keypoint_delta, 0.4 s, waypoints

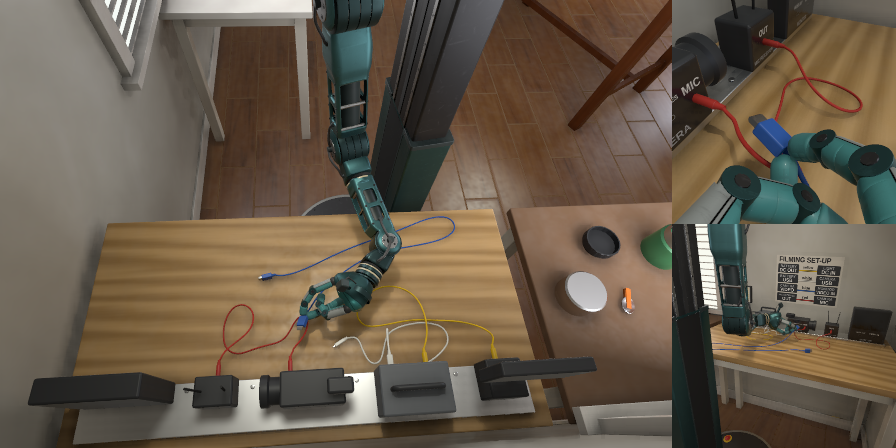R -32 895 226, -84 37 -40, -23 43 87, 15, tips 0 29 103, 11 6 152, -5 3 148. Base. Camera 967, 3 89 46, 100 -3 0

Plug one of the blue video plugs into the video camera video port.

R526534477507472482501444455t500500501i488492492m513492491 B500500500
